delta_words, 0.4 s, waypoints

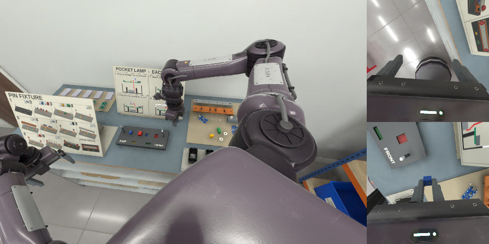R -39 567 441, 0 100 0, 35 0 94, 17. L -515 575 192, 0 100 0, 65 0 76, 110. Base. Head -49 52. Camera 682, 0 79 62, 100 0 0

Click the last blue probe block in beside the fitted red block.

R left 122 up 4 near 14 ccw 12 close 17 L right 0 tipaway 0 B500500500
